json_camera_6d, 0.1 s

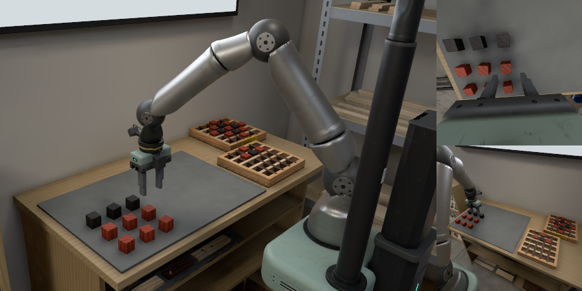R -192 120 1237, -6 91 41, 66 -27 70, 49. Camera 1530, 6 -91 -40
{"arm": {"position": [-0.192, 0.120, 1.237], "rotation": [-0.749, -0.313, 0.584, 0.659, -0.269, 0.702], "gripper": 0.049}}

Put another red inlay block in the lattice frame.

{"arm": {"position": [-0.198, 0.139, 1.238], "rotation": [-0.749, -0.313, 0.583, 0.659, -0.266, 0.704], "gripper": 0.049}}
